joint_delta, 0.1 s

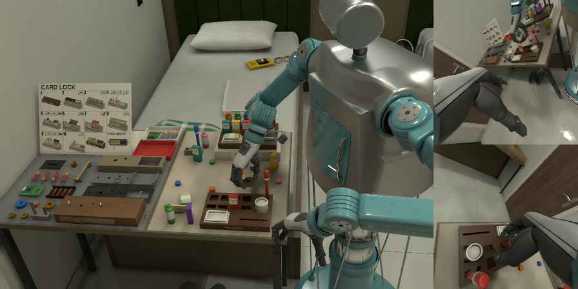R joints 32 34 -52 137 22 -100 50, 349 -111 940, -11 -2 -99, 96 27 -11, 39, tips 14 18 124, 24 72 125, 7 72 126. L joints 65 87 -63 122 106 -56 -33, 376 305 1045, 0 0 -100, -47 88 0, 96, tips 15 12 123, 21 -106 124, 4 -106 125. Torso joints 360. Base. Camera 727 971 1854, -21 -80 -55, -95 31 -9

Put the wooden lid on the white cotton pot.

R484467457522450463526486t500506499i499497499m500497499
